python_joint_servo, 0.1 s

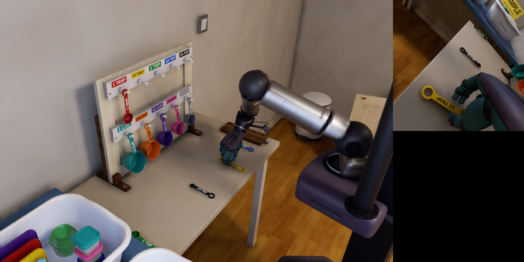R joints -27 68 -50 97 -92 -83 15, 501 44 27, 12 2 -99, -18 98 0, 24, tips 15 27 124, 24 66 125, 6 66 126, -10 41 66, -22 39 59. Torso joints 649. Base. Camera -231 987 904, 60 -60 -52, -70 -71 1
arm.servo_j([-0.468, 1.180, -0.872, 1.692, -1.613, -1.450, 0.266])
arm.gripper.move(0.024)
arm.move_thumb(0.015, 0.027, 0.124)
arm.move_index(0.024, 0.066, 0.125)
arm.move_middle(0.006, 0.066, 0.126)
arm.move_ring(-0.010, 0.041, 0.066)
arm.move_little(-0.022, 0.039, 0.059)
torso.move(0.649)
base.move(0.000, 0.000, 0.000)

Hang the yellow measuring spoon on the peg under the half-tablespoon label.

arm.servo_j([-0.462, 1.199, -0.859, 1.686, -1.599, -1.438, 0.258])
arm.move_thumb(0.014, 0.027, 0.124)
arm.move_index(0.024, 0.065, 0.125)
arm.move_middle(0.006, 0.067, 0.126)
arm.move_little(-0.021, 0.039, 0.058)
